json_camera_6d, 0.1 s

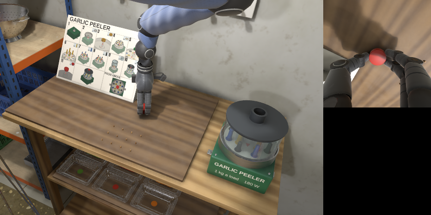R -77 -7 1135, -7 77 63, 7 64 -77, 40, tips 0 -32 177, 15 30 178, -15 30 178. Camera 752, 7 -78 -63
{"arm": {"position": [-0.077, -0.007, 1.135], "rotation": [0.995, 0.010, 0.101, 0.072, 0.636, -0.769], "gripper": 0.040, "thumb": [0.000, -0.032, 0.177], "index": [0.015, 0.030, 0.178], "middle": [-0.015, 0.030, 0.178]}}

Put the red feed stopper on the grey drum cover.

{"arm": {"position": [-0.077, -0.007, 1.135], "rotation": [0.995, 0.010, 0.101, 0.072, 0.635, -0.769], "gripper": 0.023, "thumb": [0.000, -0.010, 0.169], "index": [0.015, 0.014, 0.173], "middle": [-0.015, 0.014, 0.173]}}
